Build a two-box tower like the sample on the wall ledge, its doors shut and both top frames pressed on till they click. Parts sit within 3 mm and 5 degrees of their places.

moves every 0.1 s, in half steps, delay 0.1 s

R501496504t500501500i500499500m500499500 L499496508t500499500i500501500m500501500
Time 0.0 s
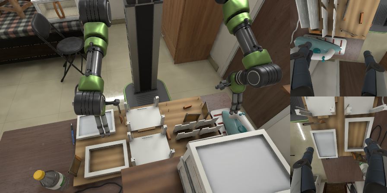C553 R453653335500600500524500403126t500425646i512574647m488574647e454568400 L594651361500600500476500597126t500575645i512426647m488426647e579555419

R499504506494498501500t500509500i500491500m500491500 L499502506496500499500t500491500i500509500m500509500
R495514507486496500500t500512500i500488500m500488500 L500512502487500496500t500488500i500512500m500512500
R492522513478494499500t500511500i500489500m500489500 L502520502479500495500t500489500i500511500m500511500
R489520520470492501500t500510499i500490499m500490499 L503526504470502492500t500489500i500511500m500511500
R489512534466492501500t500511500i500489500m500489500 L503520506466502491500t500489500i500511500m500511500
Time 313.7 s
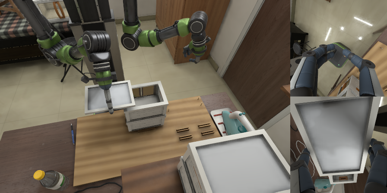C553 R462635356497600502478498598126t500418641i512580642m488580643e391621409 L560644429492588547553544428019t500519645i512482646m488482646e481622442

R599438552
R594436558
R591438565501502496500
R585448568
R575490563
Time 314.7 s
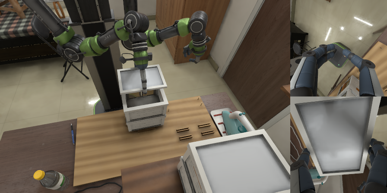C553 R494633376499600502479498598126t500418641i512580642m488580643e416614409 L560644429492588547553544428019t500519645i512482646m488482646e481622442

R495540505
R497524505
R496512503
hold
hold
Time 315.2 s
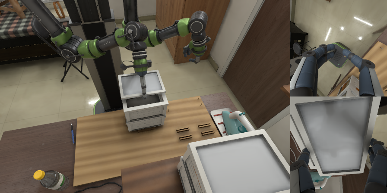C553 R494641377499600502479498598126t500418641i512580642m488580643e412616410 L560644429492588547553544428019t500519645i512482646m488482646e481622442

hold
hold
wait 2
R505500477502500498500
R509502454
R513506439
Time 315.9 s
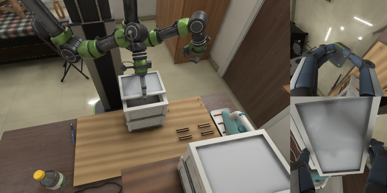C553 R495641375500600502479498598126t500418641i512580642m488580643e412616410 L560644429492588547553544428019t500519645i512482646m488482646e481622442

R511508442500500498500
R510512458
R505514477
R499516494
R498516500
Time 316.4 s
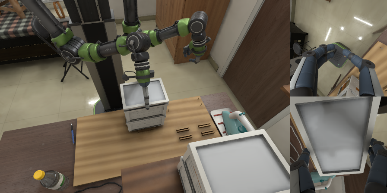C553 R497644365501600503479497598126t500418641i512580642m488580643e415614405 L560644429492588547553544428019t500519645i512482646m488482646e481622442

R496514503
R498512502
hold
R498502500
hold
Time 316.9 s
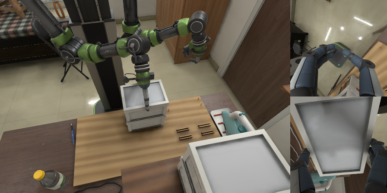C553 R497646365501600502479498598126t500418641i512580642m488580643e414614406 L560644429492588547553544428019t500519645i512482646m488482646e481622442

hold
R498502500t500506502i500495502m500494502
Rt500499500i500500501m500500501
Rt500498499i500501499m500501499
Rt500497498i500502498m500502498
Rt500497497i500503497m500503497
Rt500495496i500506496m500506496
hold
R496498503i500503499m500503498
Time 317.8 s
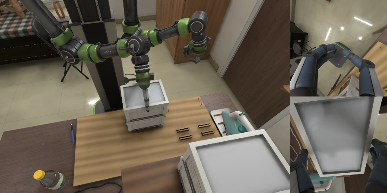C553 R497647365501600503479498598126t500413638i512585639m488585640e414614406 L560644429492588547553544428019t500519645i512482646m488482646e481622442

R497486507t500498499i500502499m500502498
R496464513m500501499
R497444531
R493432560498498500500
R486428583
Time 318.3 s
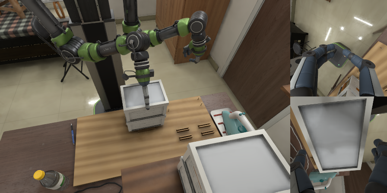C553 R497642367501600502479498598126t500410636i512589637m488588637e414614406 L560644429492588547553544428019t500519645i512482646m488482646e481622442

R480428596
R476434593
R474444583
R478456564502502500500
R483468545
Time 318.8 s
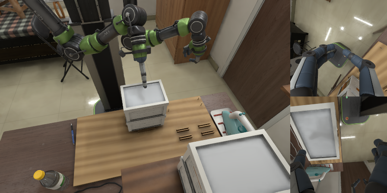C553 R493627385501600501479499598126t500410636i512589637m488589637e415615412 L560644429492588547553544428019t500519645i512482646m488482646e481622442

R488480528
hold
hold
hold
hold
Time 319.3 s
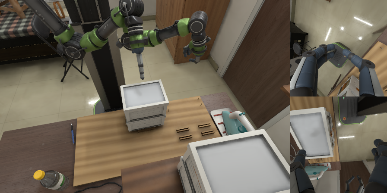C553 R491623391502600502479498598126t500410636i512589637m488589637e415615414 L560644429492588547553544428019t500519645i512482646m488482646e481622442

hold
hold
hold
hold
hold
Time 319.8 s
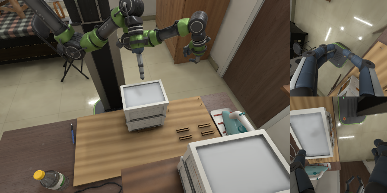C553 R491623391501600502479498598126t500410636i512589637m488589637e415615414 L560644429492588547553544428019t500519645i512482646m488482646e481622442

hold
hold
hold
hold
hold
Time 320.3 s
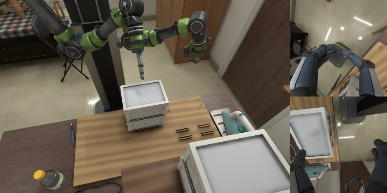C553 R491623391501600502479498598126t500410636i512589637m488589637e415615414 L560644429492588547553544428019t500519645i512482646m488482646e481622442

done
